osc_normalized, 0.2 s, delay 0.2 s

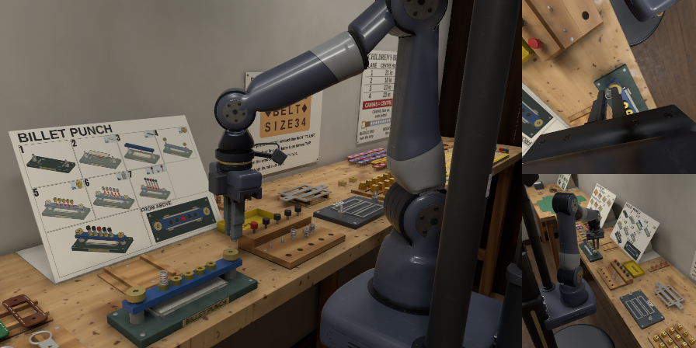R 306 249 103, 0 0 -100, -97 22 0, 12. Base. Camera -239 779 413, 65 -72 -26, -74 -68 3

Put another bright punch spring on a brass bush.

[-0.015, 0.281, 0.016, 0.001, -0.006, 0.117, 0.99, 0.000, 0.000, 0.000]
